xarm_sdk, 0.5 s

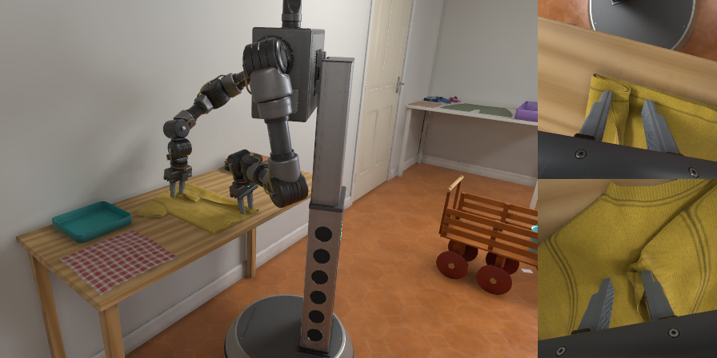R 521 -51 32, 16 -7 -98, -42 -91 0, 34. L 196 4 30, -8 -16 -98, 42 89 -18, 37. Base. Camera -201 1343 692, 21 -91 -36, -97 -24 3
right.set_servo_cartesian([520.7, -51.1, 31.9, -180.0, -10.1, -24.9])
right.set_gripper_position(265)
left.set_servo_cartesian([196.4, 4.1, 30.2, -169.9, -0.1, 154.8])
left.set_gripper_position(287)
base.move(0.0, 0.0, 0.0)

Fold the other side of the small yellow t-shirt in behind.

right.set_servo_cartesian([529.1, -30.6, 30.3, -179.5, -12.6, -25.0])
left.set_servo_cartesian([206.8, 26.4, 29.9, -170.4, 0.3, 154.9])
left.set_gripper_position(264)
